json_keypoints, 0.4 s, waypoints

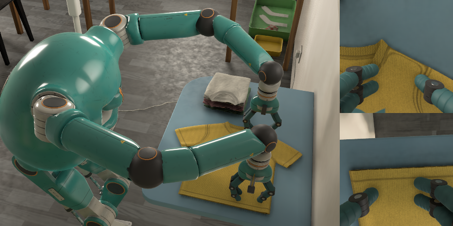R 632 -181 33, -1 0 -100, -100 1 1, 43, tips 0 -31 145, 12 29 146, -12 29 146. L 634 105 36, 1 0 -100, 100 -1 1, 44, tips 0 31 145, 12 -30 147, -12 -30 147. Base. Camera 596 -920 976, -20 72 -66, 97 26 0
{"right": {"points": [633.1, -180.1, 153.0, 663.6, -180.7, 32.7, 600.4, -180.4, 33.3], "thumb": [0.0, -30.9, 145.0], "index": [11.5, 29.4, 146.2], "middle": [-11.5, 29.4, 146.2]}, "left": {"points": [633.1, 104.7, 155.8, 665.8, 104.7, 36.0, 601.9, 105.1, 35.5], "thumb": [0.0, 31.4, 145.4], "index": [11.5, -29.6, 146.5], "middle": [-11.5, -29.6, 146.5]}, "base": [0.0, 0.0, 0.000]}

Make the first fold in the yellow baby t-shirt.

{"right": {"points": [632.9, -180.2, 138.1, 663.8, -180.8, 17.9, 600.3, -180.4, 18.3], "thumb": [0.0, -31.9, 145.2], "index": [11.5, 29.6, 146.3], "middle": [-11.5, 29.6, 146.3]}, "left": {"points": [632.7, 104.4, 140.2, 665.5, 104.1, 20.5, 601.6, 104.6, 20.0], "thumb": [0.0, 30.9, 145.2], "index": [11.5, -29.9, 146.6], "middle": [-11.5, -29.9, 146.6]}}
